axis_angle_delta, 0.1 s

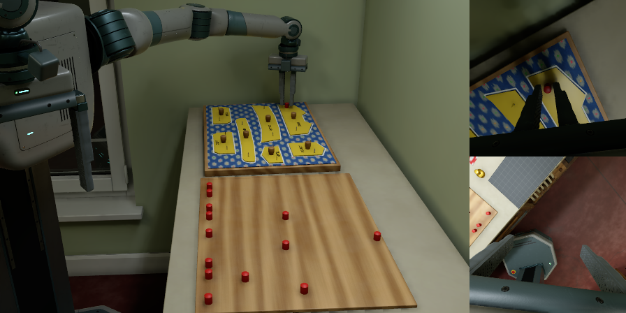R 433 -302 331, 0 0 -100, -38 -93 0, 128. L 226 937 49, 0 0 -100, 97 24 0, 22. Base. Camera 982 -707 677, -46 78 -42, 86 50 -2

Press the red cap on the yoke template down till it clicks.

right position: 0.0 0.0 0.0; rotation: 1.00 -0.03 0.03 0.1
left position: 0.0 0.1 1.0; rotation: 0.22 -0.96 -0.15 0.1
base: 0.0 0.0 0.0
